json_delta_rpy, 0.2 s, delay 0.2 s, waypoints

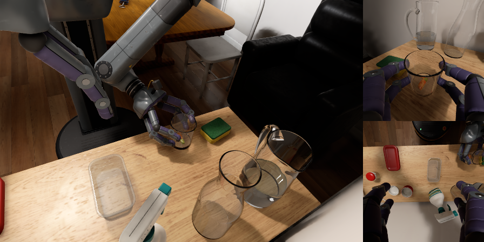R 721 -140 341, 0 0 -100, 0 100 0, 151, tips 22 -87 176, 22 87 176, -22 87 176, -22 -87 176. L 618 172 64, 80 46 -38, 50 -87 0, 68, tips 22 45 176, 22 -42 176, -22 -41 176, -22 43 175. Camera 975 -81 551, -57 40 -71, 47 87 11

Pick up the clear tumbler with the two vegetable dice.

{"right": {"position": {"x": -1.1, "y": -0.3, "z": 0.7}}, "left": {"position": {"x": 2.0, "y": -50.2, "z": 57.5}, "rotation": {"roll": -4.5, "pitch": 1.2, "yaw": -7.2}, "grip": 0.35, "thumb": {"thumb_x": 0.0, "thumb_y": -13.5, "thumb_z": -2.0}, "index": {"index_x": 0.0, "index_y": 22.4, "index_z": -4.8}, "middle": {"middle_x": 0.0, "middle_y": 21.4, "middle_z": -4.7}, "ring": {"ring_x": 0.0, "ring_y": -23.0, "ring_z": -4.8}}}
